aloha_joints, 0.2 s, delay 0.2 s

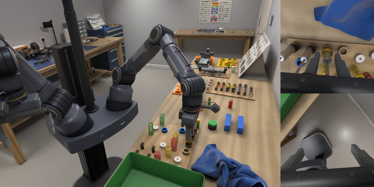R joints -26 -12 -34 100 -26 87 16, 310 -379 254, 0 1 -100, -39 -92 -1, 110. L joints -7 47 10 77 -30 65 46, 553 114 69, 0 0 -100, 29 -96 0, 35. Torso joints 504. Base. Camera 854 -449 589, -64 62 -45, 72 69 -7
[-0.124, 0.814, 0.179, 1.345, -0.519, 1.140, 0.805, 0.31, -0.460, -0.206, -0.600, 1.752, -0.455, 1.514, 0.279, 1.00, 0.504, 0.000, 0.000, 0.000]

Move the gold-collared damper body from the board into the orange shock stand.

[-0.124, 0.814, 0.179, 1.344, -0.519, 1.141, 0.805, 0.00, -0.460, -0.206, -0.600, 1.752, -0.456, 1.514, 0.279, 1.00, 0.504, 0.000, 0.000, 0.000]
